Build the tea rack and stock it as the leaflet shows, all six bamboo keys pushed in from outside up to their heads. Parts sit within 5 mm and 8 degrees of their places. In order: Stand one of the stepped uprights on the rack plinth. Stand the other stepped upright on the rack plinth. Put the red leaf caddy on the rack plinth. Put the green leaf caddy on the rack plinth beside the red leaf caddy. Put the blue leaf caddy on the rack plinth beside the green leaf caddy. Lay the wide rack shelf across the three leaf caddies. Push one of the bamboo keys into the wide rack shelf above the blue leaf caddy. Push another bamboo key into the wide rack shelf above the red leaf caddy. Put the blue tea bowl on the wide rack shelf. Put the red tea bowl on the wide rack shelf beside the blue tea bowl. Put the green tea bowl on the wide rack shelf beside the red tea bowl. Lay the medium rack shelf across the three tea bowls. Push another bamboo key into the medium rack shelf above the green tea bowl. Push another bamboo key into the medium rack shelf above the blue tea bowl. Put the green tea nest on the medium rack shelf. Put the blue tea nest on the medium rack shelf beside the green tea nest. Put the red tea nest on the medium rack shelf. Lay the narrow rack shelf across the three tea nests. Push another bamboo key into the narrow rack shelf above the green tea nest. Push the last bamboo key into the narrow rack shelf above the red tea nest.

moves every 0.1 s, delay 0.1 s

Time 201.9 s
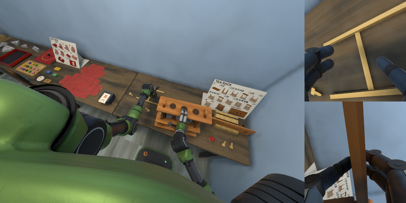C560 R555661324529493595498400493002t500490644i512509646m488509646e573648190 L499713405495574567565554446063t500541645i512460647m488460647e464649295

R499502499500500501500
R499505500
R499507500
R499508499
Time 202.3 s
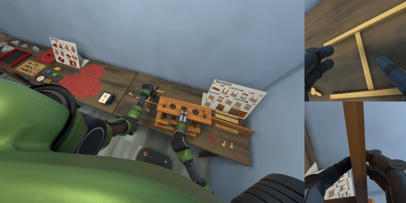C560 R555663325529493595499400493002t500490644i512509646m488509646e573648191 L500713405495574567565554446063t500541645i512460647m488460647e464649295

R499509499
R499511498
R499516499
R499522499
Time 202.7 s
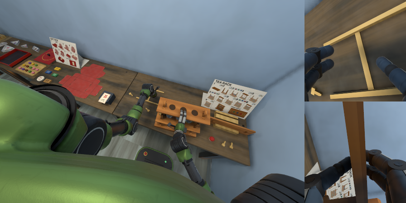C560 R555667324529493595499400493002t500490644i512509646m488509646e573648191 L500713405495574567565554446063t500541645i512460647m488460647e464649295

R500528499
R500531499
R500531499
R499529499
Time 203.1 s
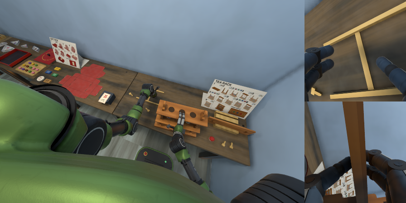C560 R555677325529493595499400493002t500490644i512509646m488509646e572649192 L500713405495574567565554446063t500541645i512460647m488460647e464649295

R499525498
R499519498
R500511499
hold
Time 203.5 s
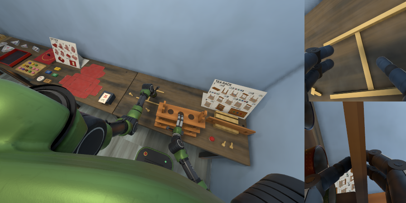C560 R555686324529493595499400493002t500490644i512509646m488509646e572649193 L500713405495574567565554446063t500541645i512460647m488460647e464649295

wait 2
Rt500511495i500490495m500488494
Rt500499500i500499500m500499500
Rt500498500i500501500m500501500
Rt500497500i500502500m500502500
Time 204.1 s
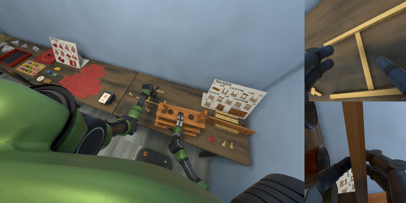C560 R555686325529493595499400493004t500489644i512510647m488511646e571649194 L500713405495574567565554446063t500541645i512460647m488460647e465649296

Rt500497500i500503500m500503500
R499500499t500492500i500509499m500508499
Rt500491501i500511500m500510500
Ri500508500m500508500
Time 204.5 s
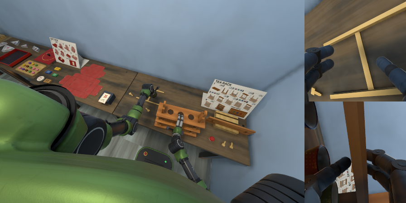C560 R555686325529493595499400493015t500483644i512516646m488516646e571649194 L500713405495574567565554446063t500541645i512460647m488460647e464649296

hold
Rm500501500
R498499491t500499500
R494500477
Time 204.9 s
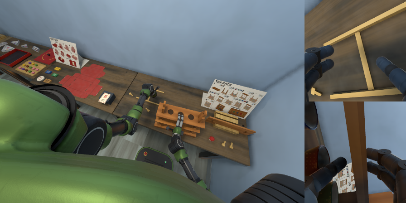C560 R555686325529493595499400493026t500478645i512522647m488522646e572649194 L500713405495574567565554446063t500541645i512460647m488460647e464649296

R489500463
R487500455
R490499457499497495500
R496500465497492487500
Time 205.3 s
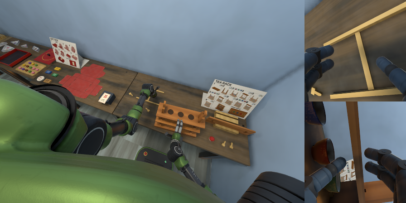C560 R551686312529493595499400493027t500478645i512522647m488522646e580646191 L500713405495574567565554446063t500541645i512460647m488460647e465649296

R509502473493490478500
R524505478489492471500
R539508479485497467500
R551511478482503466500
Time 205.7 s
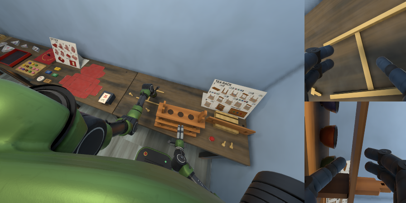C560 R555688303518497598473404501027t500478645i512522647m488522646e589641186 L499713405495574567565554446063t500541645i512460647m488460647e464649296

R558512477479509469500
R560513478478514472500
R561513479476517475500
R561513480474519477500
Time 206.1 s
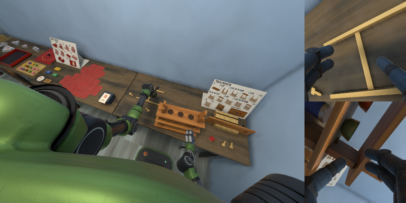C560 R576692296529512595441424528027t500478645i512522647m488522646e580638174 L500713405495574567565554446063t500541645i512460647m488460647e464649296

R561513482471519480500
R561514484468519483500
R559515488466517487500
R557518491463515491500
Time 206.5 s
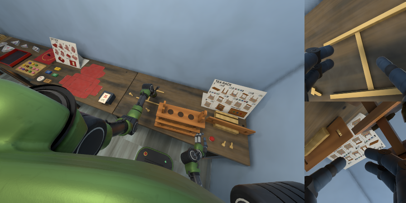C560 R598698289553534578436456563027t500478645i512522647m488522646e561641175 L500713405495574567565554446063t500541645i512460647m488460647e465649296

R554519494462511496500
R552520496461507502500
R550520497462503507500
R548520498464500511500
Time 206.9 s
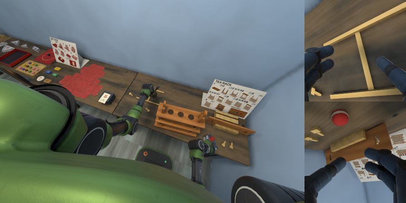C560 R617706286562561549442493581027t500478645i512522647m488522646e549649190 L500713405495574567565554446063t500541645i512460647m488460647e465649296

R546519497467496515500
R545518497469493518500
R544517496472489521500
R543516495475486523500
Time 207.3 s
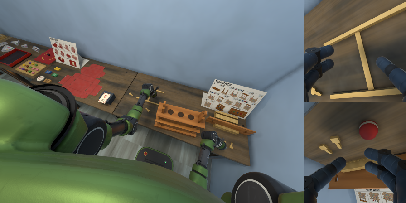C560 R633713285547586522437515576027t500478645i512522647m488522646e549654211 L500713405495574567565554446063t500541645i512460647m488460647e464649296

R542515493479482525500
R542514492483479525500
R539512491487478524500
R535510491492479520500
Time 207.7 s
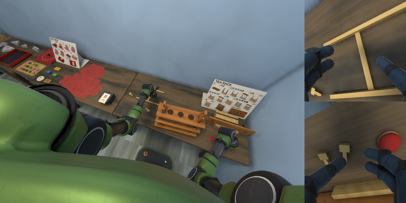C560 R647720282515599506418509557027t500478645i512522647m488522646e560656228 L499713404495574567565554446063t500541645i512460647m488460647e464649295

R525506492495484514500
R513503495498490507500
hold
hold
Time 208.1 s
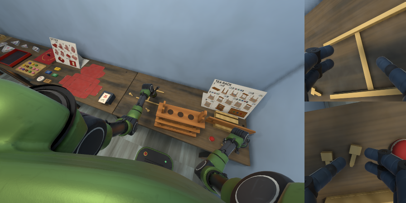C560 R655722280498600501409498541027t500478645i512522647m488522646e571654235 L499713404495574567565554446063t500541645i512460647m488460647e464649295

hold
hold
hold
hold
hold
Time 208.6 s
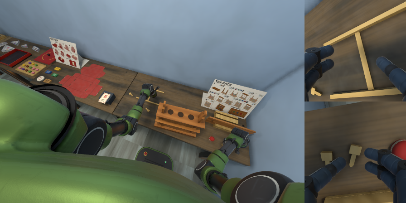C560 R655722280499600501408498540027t500478645i512522647m488522646e571654235 L499713404495574567565554446063t500541645i512460647m488460647e464649295

R499499500
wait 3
R499512499t500495500i500504500m500504500
R499524499
R499530499m500504500
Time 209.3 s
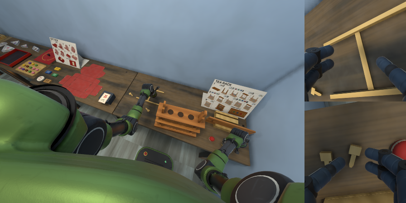C560 R655724280499600501408498540031t500475645i512524647m488523646e571654235 L499713404495574567565554446063t500541645i512460647m488460647e464649295

R499527500
R499522499
R499518499
hold
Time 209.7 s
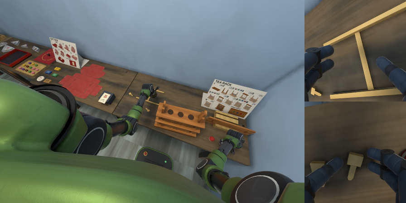C560 R655734280498600501408498540036t500473645i512526647m488526646e573654237 L499713404495574567565554446063t500541645i512460647m488460647e464649295

R500504500
R499501500
hold
hold
R499501499500500501500t500504500i500495500m500495500
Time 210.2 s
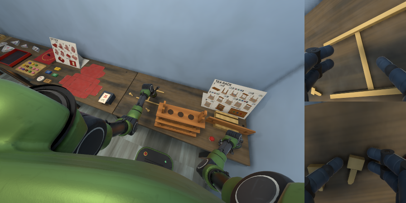C560 R655736281499600501409499540036t500473645i512526647m488526646e574654238 L499713405495574567565554446063t500541645i512460647m488460647e464649295

hold
Ri500495500
Rt500504500i500495500m500495500
Rt500504500i500495500m500496500
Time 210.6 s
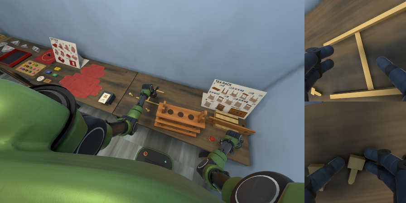C560 R655736281499600501409499540029t500475645i512521647m488521646e574654238 L499713405495574567565554446063t500541645i512460647m488460647e464649295

Ri500495500m500496500
Rt500504500i500495500m500495500
Rt500504500i500495500
Ri500495500m500495500
